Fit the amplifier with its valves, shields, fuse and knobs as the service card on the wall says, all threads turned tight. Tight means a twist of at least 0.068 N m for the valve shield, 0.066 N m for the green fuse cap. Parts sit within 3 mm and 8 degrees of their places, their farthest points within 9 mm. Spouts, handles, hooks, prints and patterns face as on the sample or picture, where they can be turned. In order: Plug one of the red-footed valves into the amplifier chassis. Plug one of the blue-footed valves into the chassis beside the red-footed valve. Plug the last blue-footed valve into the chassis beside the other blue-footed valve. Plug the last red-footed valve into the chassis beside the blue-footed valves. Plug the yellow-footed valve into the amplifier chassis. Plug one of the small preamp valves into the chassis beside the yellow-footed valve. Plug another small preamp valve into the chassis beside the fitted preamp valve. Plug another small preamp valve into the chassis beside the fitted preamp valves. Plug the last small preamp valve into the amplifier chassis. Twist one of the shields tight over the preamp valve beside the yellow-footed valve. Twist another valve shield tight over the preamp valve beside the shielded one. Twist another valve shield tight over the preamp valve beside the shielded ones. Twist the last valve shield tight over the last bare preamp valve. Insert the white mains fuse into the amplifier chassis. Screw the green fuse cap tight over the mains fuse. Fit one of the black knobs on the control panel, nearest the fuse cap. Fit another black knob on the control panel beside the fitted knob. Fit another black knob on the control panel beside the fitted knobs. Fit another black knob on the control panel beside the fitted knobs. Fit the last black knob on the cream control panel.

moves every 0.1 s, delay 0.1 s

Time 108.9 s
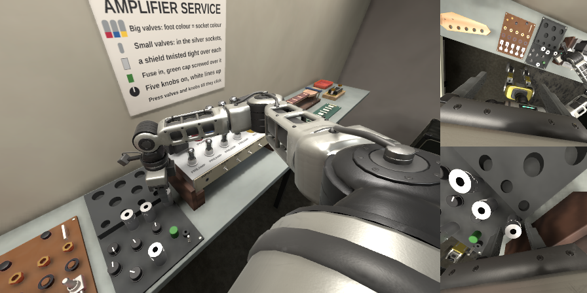C538 R459616332500600499479501598047e530551343 L415485254500600500567500574110e440465197 E452538

hold
hold
R500500500500500500460
R500500500500500500460
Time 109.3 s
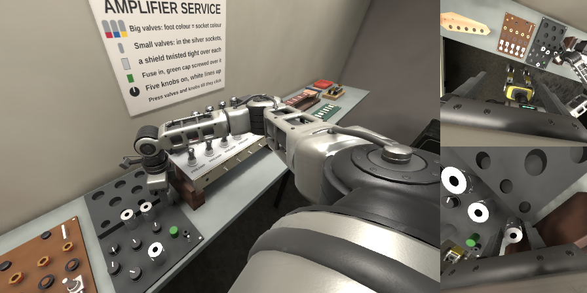C538 R459618332500600499479500598045e530551342 L415485254500600500567500574110e440465197 E452538

R500500500500500500468
hold
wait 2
R501491500
R501481499500498500500
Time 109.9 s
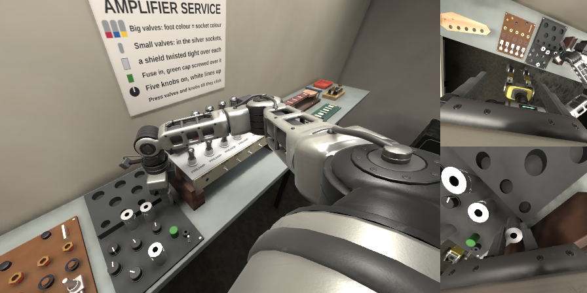C538 R460617332500600499479500598030e531550343 L415485254500600500567500574110e440465197 E452538

R504467498500494500500
R509456496500491500500
R514450496500490500500
R519451497500489500500
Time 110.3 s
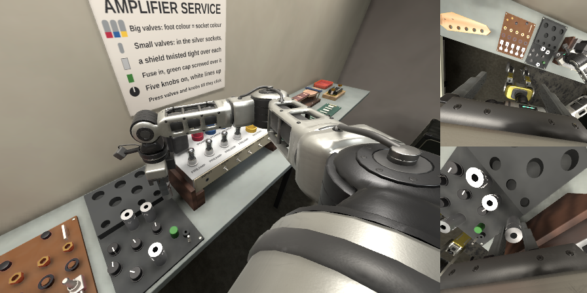C538 R462602331499600500469500595030e535544344 L415485254500600500567500574110e440465197 E452538

R526455502500489500500
R533461509500489499500
R538467515500489499500e537484498
R540473520500489500500
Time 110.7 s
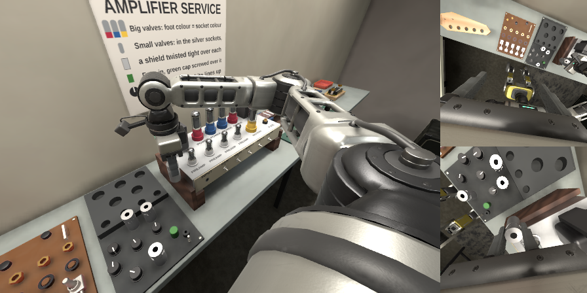C538 R475583333499600500454500589030e548536344 L415485254500600500567500574110e440465197 E452538

R541479526500489500500
R541484530500489499500
R539486534500489499500
R537487537500489500500
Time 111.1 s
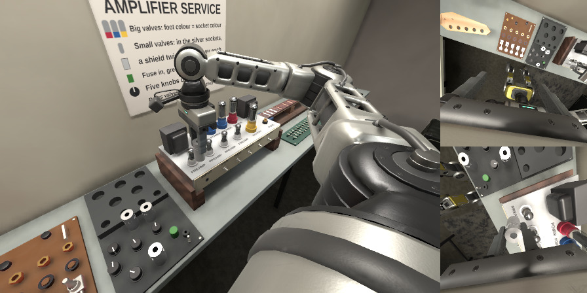C538 R494573346500600500438500579030e565534340 L415485254500600500567500574110e440465197 E452538

R534489540500489500500
R531490542500489500500
R529490544501489499500
R527491545501489499500
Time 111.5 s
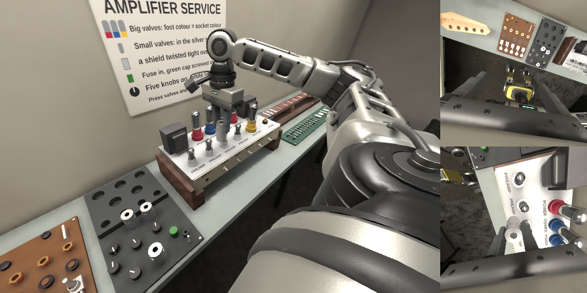C538 R507569362499600499428500569030e572534336 L415485254500600500567500574110e440465197 E452538

R526494544501489500500
R524498541501490500500
R517505530501492500500
R509510517501495500500
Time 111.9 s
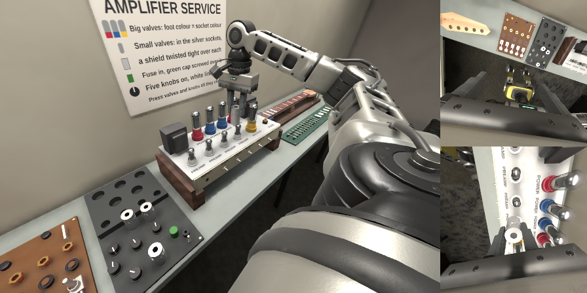C538 R518567380499600499418500557030e572534336 L415485254500600500567500574110e440465196 E452538

R503507507501497499500
hold
hold
R500501500
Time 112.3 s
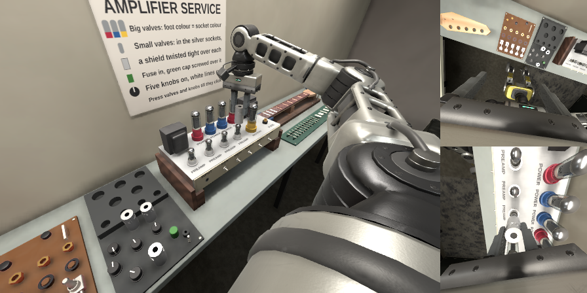C538 R520569383500600500416500554030e571534337 L415485254500600500567500574110e440465197 E452538

R500501500500500500506
R500505500
R499509500499500501500
R500517500
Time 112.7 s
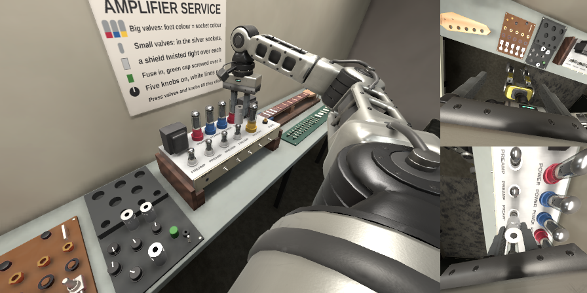C538 R519571383500600500416500554030e572535336 L415485254500600500567500574110e440465197 E452538

R500524500
R500526499
R500523500
R500517500
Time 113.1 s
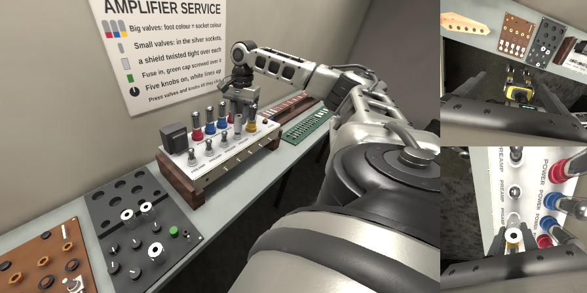C538 R519581383499600499416500554030e573536336 L415485254500600500567500574110e440465197 E452538

R500512500500503500500
R500506500500516500500e502498500
R500502500500530500500e501497500
R500501500500542500500
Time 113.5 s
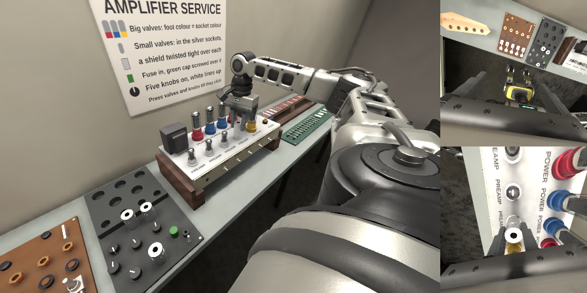C538 R519585383499600499426500567030e574536335 L415485255500600500567500574110e440465196 E452538

R500501500500549500500
R500501500500552500500
R500501500500553500500
R500502500500553500500
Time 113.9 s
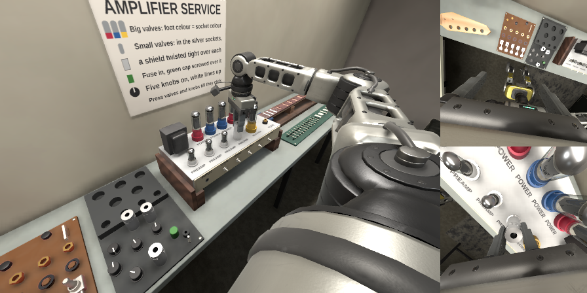C538 R519585383499600500489500599030e574537335 L415485254500600500567500574110e440465196 E452538

R500502500500552500500
R500502500500552500500
R500502500500552500500
R500502499499552500500e499497501 Le500501500
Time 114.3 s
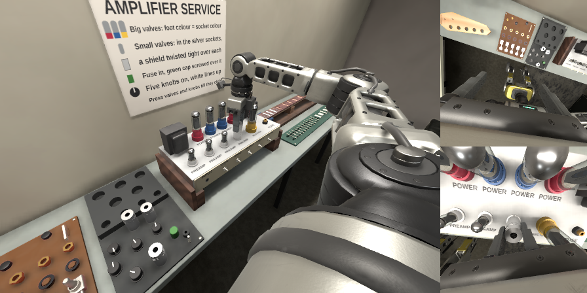C538 R519586383499600501562500578030e574537335 L415485254500600500567500574110e440465196 E452538

R500502499499553500500
R500502499499553500500
R500502499499552500500
R500502499499552500500
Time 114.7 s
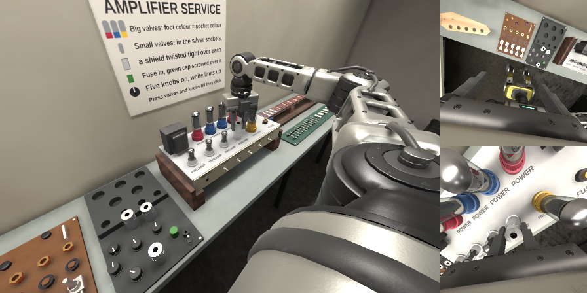C538 R519585383500600501599500511030e574536335 L415485254500600500567500574110e440465196 E452538

R500502499499552500500
R500502499499552500500
R499501499499551500500
R499501499499542500500
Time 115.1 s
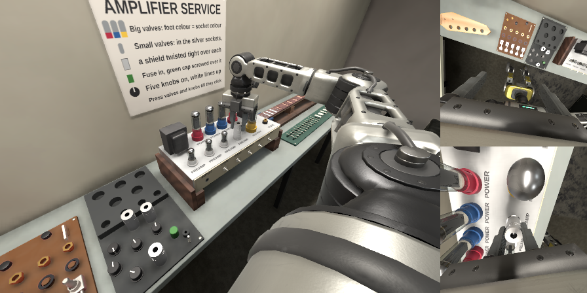C538 R520586383501600501579500439031e573537336 L415485254500600500567500574110e440465196 E452538

R500501500500532500500
R501501500500518499504
R501501501
hold
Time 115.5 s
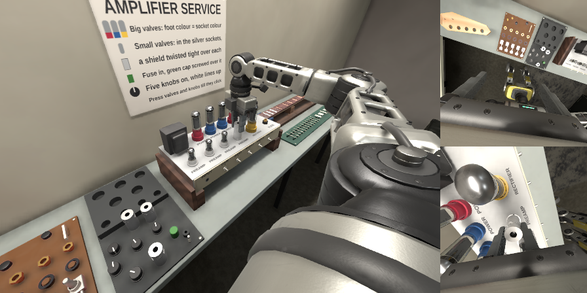C538 R519586383501600500552500414031e573537336 L415485254500600500567500574110e440465197 E452538

hold
hold
hold
R501501501500502500510
hold
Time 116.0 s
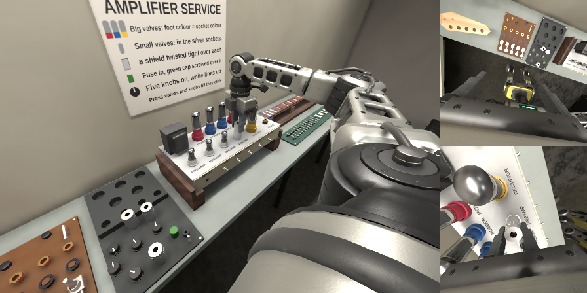C538 R519586383501600500551500414041e573537336 L415485254500600500567500574110e440465197 E452538

R500501500
hold
hold
hold
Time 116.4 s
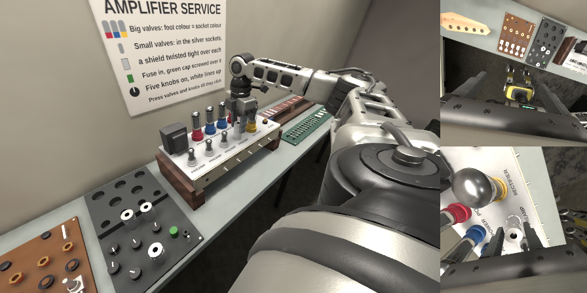C538 R519586383501600500550500413041e573537336 L415485254500600500567500574110e440465196 E452538

hold
R500492500
R500483500
R500476500500497500500
R499475498500494500500
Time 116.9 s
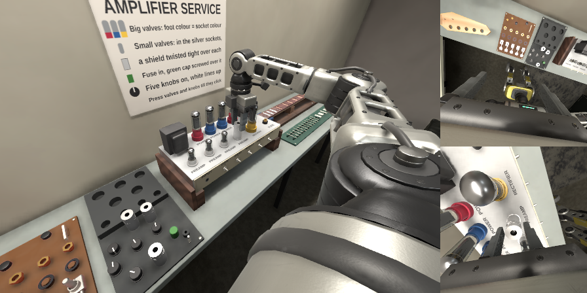C538 R519581383501600500550500414041e573536336 L415485254500600500567500574110e440465196 E452538

R494481487500489500500
R488490475500485500505
R486498468499483500500
R486505465499482500500
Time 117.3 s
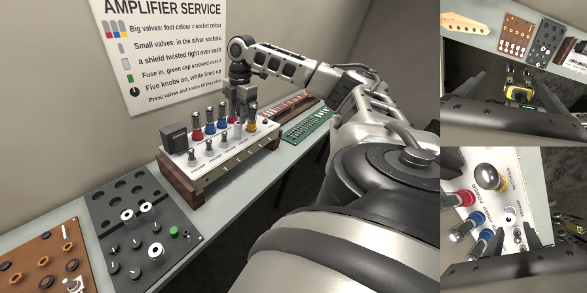C538 R516574376500600500565500424046e574535335 L415485254500600500567500574110e440465196 E452538

R486510464500482500500
R485511465500482500500e504498498 Le500501500
R485512465499482500500
R485512466499481500500
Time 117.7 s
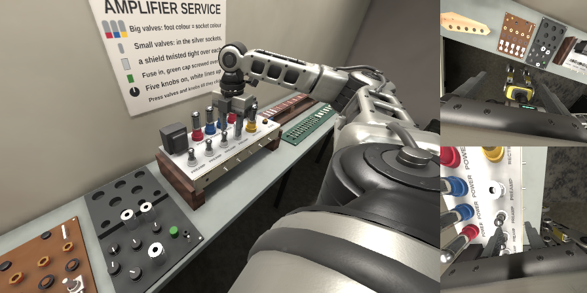C538 R510578360501600501583500445046e576535334 L415485254500600500567500574110e440465197 E452538

R485513466499481500500
R483512467499482500500
R481512467499482500500
R480513468500482500500
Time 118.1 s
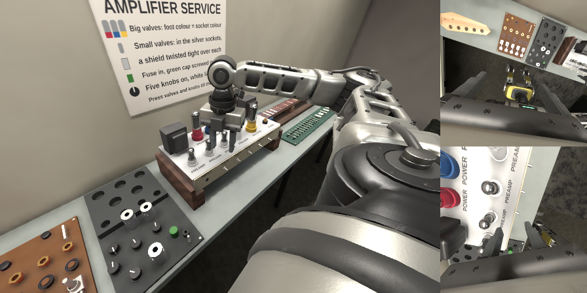C538 R502583345501600500595499470046e572536336 L415485254500600500567500574110e440465197 E452538

R479512469500482501500
R479512469499482501500
R479511469499482500500e476501510
R478511469500482500500e474501510
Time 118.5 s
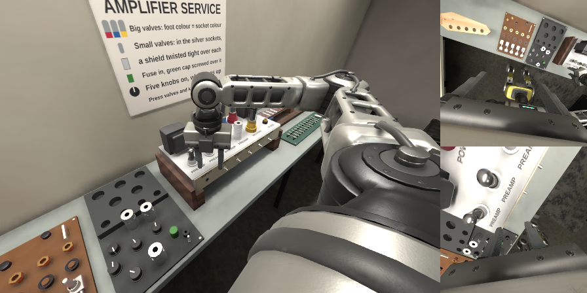C538 R494589332500600500600500497046e563538340 L415485254500600500567500574110e440465197 E452538

R478510469500481500500e470506509 Le500499500
R478511469500481500500e469508508
R478511469500482501500
R478511469500482501500
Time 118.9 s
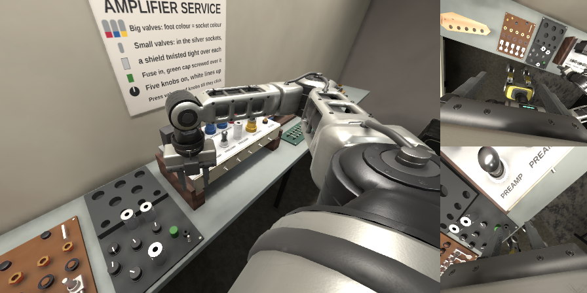C538 R484594318501600500597499526046e549541343 L415485255500600500567500574110e440465196 E452538

R478510469499482500500
R479510469499482500500
R479511469500482500500
R479512469500482500500
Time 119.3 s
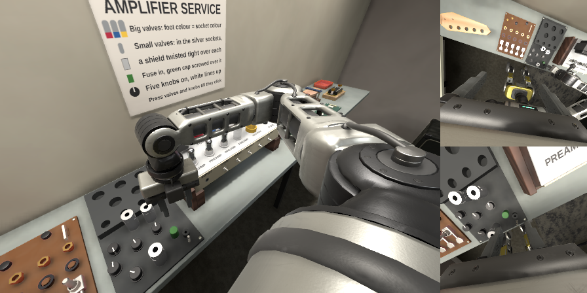C538 R474598305500600500586500551046e533545344 L415485254500600500567500574110e440465196 E452538

R479515470500482501500
R481517473500482501500e467509492
R487517480500485500500e475506493
R492515489500490500500
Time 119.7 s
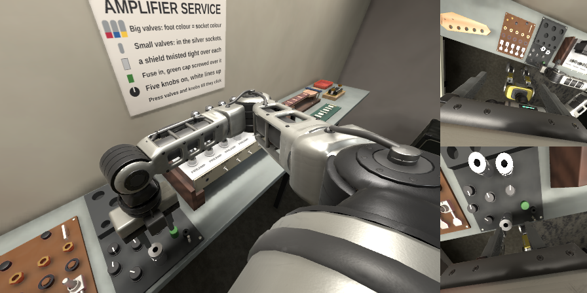C538 R466605292500600500569500572046e518549341 L415485254500600500567500574110e440465197 E452538

R497509496499495500500
R499503499
hold
R500500500
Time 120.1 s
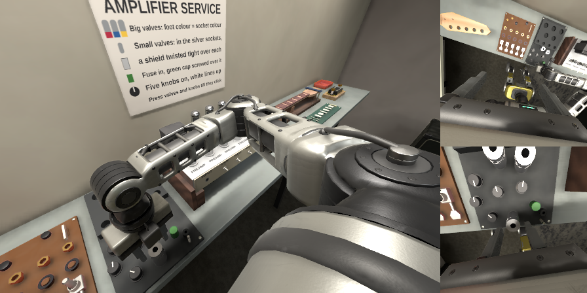C538 R464608290500600500564500577046e517550340 L415485254500600500567500574110e440465197 E452538

R500501500
R500507500
R499514500501500501500
R499519500
R500519500
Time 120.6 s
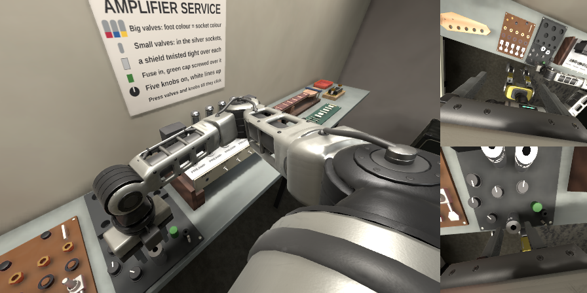C538 R464614290499600501564500577046e517553339 L415485254500600500567500574110e440465197 E452538

R500513500
R500507500
R500503500
hold
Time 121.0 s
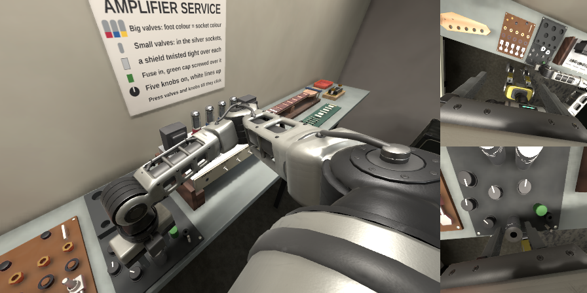C538 R464617290499600501564500577046e517555339 L415485254500600500567500574110e440465197 E452538

hold
R500500500500501500460
R500500500500501500460
R500500500500500500460
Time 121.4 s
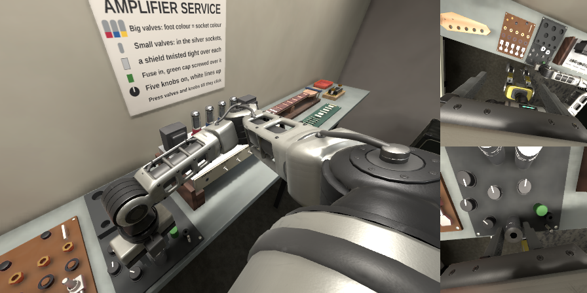C538 R464618290499600501565500576030e517555339 L415485254500600500567500574110e440465197 E452538

hold
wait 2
R500491500500498500500
R501481501500494500500
R506473509500489500500
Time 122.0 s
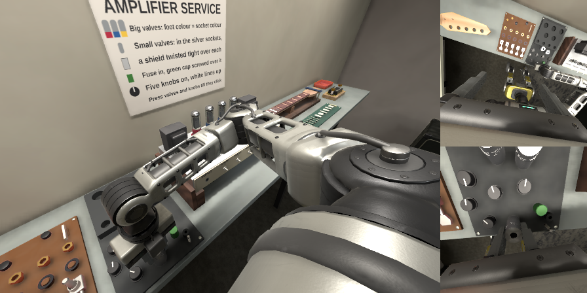C538 R464615290499600500563500578030e517553339 L415485254500600500567500574110e440465197 E452538

R512470517500484500500
R516471524500481500500
R519475527500481499500
R520477529500481499500
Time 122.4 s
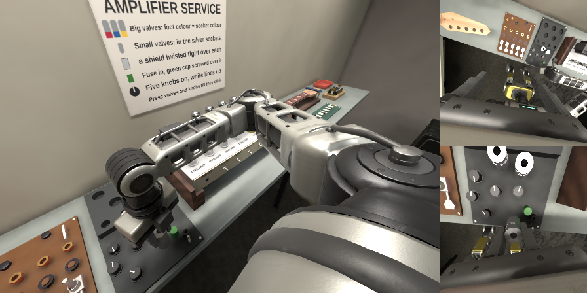C538 R470603298499600500542500591030e529545343 L415485254500600500567500574110e440465197 E452538

R521478530500481500500
R521479530500481500500e540483502
R521479530500481500500
R520479530500481500500
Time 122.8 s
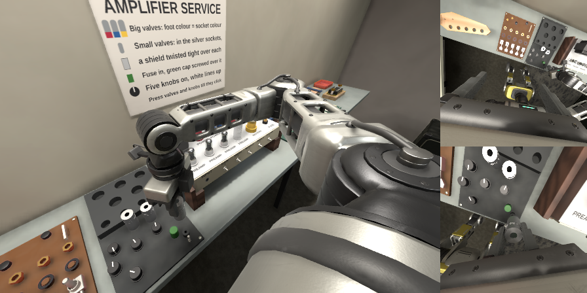C538 R479594311499600500515501599030e546538344 L415485255500600500567500574110e440465196 E452538

R520479531501480500500
R520480532501480499500
R519481532500481499500
R519482533500481500500
